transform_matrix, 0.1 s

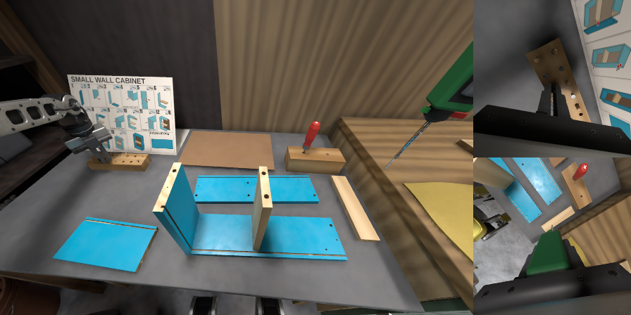R 359 -332 383, 0 0 -100, 91 -42 0, 42. L 540 486 51, 1 0 -100, 76 -65 1, 6. Base. Head 0 44. Camera 122 0 461, 72 0 -70, 0 -100 0
right matrix: 0.420 0.908 -0.001 0.359 0.908 -0.420 0.002 -0.332 0.002 -0.002 -1.000 0.383; gripper: 0.042
left matrix: 0.648 0.762 0.007 0.540 0.762 -0.648 -0.004 0.486 0.001 0.008 -1.000 0.051; gripper: 0.006
base: 0.000 0.000 0.000
head: 0.000 0.770

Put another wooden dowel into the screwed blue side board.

right matrix: 0.420 0.908 -0.001 0.359 0.908 -0.420 0.002 -0.332 0.002 -0.002 -1.000 0.384; gripper: 0.031
left matrix: 0.648 0.762 0.007 0.540 0.762 -0.648 -0.004 0.486 0.002 0.008 -1.000 0.051; gripper: 0.000
